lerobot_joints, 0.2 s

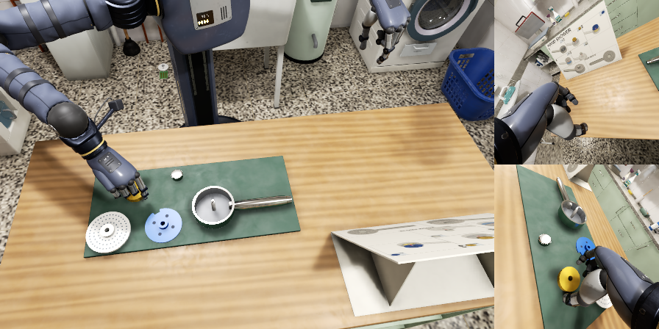R joints 69 93 -78 116 86 -48 1, 442 -400 43, -6 -2 -100, 92 39 -6, 46, tips 15 5 125, 16 90 126, 6 44 74, -10 40 66, -21 39 59. L joints 96 55 -63 113 74 -97 53, 519 234 268, 0 0 -100, -100 0 0, 28, tips 15 -17 125, 15 -76 125, 6 -43 75, -10 -40 66, -21 -39 59. Torso joints 668. Camera 920 -353 747, -47 29 -84, 50 87 2
{"right_j1.pos": 68.9, "right_j2.pos": 92.7, "right_j3.pos": -77.9, "right_j4.pos": 116.1, "right_j5.pos": 86.4, "right_j6.pos": -48.1, "right_j7.pos": 1.1, "right_grip.pos": 48, "right_thumb_x.pos": 15.3, "right_thumb_y.pos": 5.2, "right_thumb_z.pos": 124.8, "right_index_x.pos": 15.8, "right_index_y.pos": 89.8, "right_index_z.pos": 125.6, "right_middle_x.pos": 6.2, "right_middle_y.pos": 43.6, "right_middle_z.pos": 74.2, "right_ring_x.pos": -9.9, "right_ring_y.pos": 40.0, "right_ring_z.pos": 66.4, "right_little_x.pos": -21.3, "right_little_y.pos": 39.2, "right_little_z.pos": 59.2, "left_j1.pos": 95.6, "left_j2.pos": 54.5, "left_j3.pos": -63.4, "left_j4.pos": 112.9, "left_j5.pos": 73.8, "left_j6.pos": -97.0, "left_j7.pos": 53.3, "left_grip.pos": 29, "left_thumb_x.pos": 14.6, "left_thumb_y.pos": -17.4, "left_thumb_z.pos": 124.6, "left_index_x.pos": 14.9, "left_index_y.pos": -76.4, "left_index_z.pos": 125.4, "left_middle_x.pos": 6.2, "left_middle_y.pos": -43.5, "left_middle_z.pos": 74.6, "left_ring_x.pos": -10.1, "left_ring_y.pos": -40.3, "left_ring_z.pos": 66.2, "left_little_x.pos": -21.0, "left_little_y.pos": -39.5, "left_little_z.pos": 59.5, "t1.pos": 668.3}

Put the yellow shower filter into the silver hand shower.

{"right_j1.pos": 67.6, "right_j2.pos": 92.1, "right_j3.pos": -78.9, "right_j4.pos": 115.9, "right_j5.pos": 84.7, "right_j6.pos": -46.1, "right_j7.pos": 2.0, "right_grip.pos": 48, "right_thumb_x.pos": 15.3, "right_thumb_y.pos": 5.2, "right_thumb_z.pos": 124.8, "right_index_x.pos": 15.6, "right_index_y.pos": 88.6, "right_index_z.pos": 125.7, "right_middle_x.pos": 6.2, "right_middle_y.pos": 43.5, "right_middle_z.pos": 73.6, "right_ring_x.pos": -9.9, "right_ring_y.pos": 40.0, "right_ring_z.pos": 66.6, "right_little_x.pos": -21.1, "right_little_y.pos": 39.1, "right_little_z.pos": 59.1, "left_j1.pos": 95.5, "left_j2.pos": 54.6, "left_j3.pos": -63.4, "left_j4.pos": 113.0, "left_j5.pos": 73.8, "left_j6.pos": -96.9, "left_j7.pos": 53.3, "left_grip.pos": 28, "left_thumb_x.pos": 14.5, "left_thumb_y.pos": -17.7, "left_thumb_z.pos": 124.2, "left_index_x.pos": 14.9, "left_index_y.pos": -76.5, "left_index_z.pos": 125.5, "left_middle_x.pos": 6.1, "left_middle_y.pos": -43.4, "left_middle_z.pos": 74.7, "left_ring_x.pos": -10.2, "left_ring_y.pos": -39.7, "left_ring_z.pos": 66.2, "left_little_x.pos": -20.6, "left_little_y.pos": -39.5, "left_little_z.pos": 59.5, "t1.pos": 668.5}
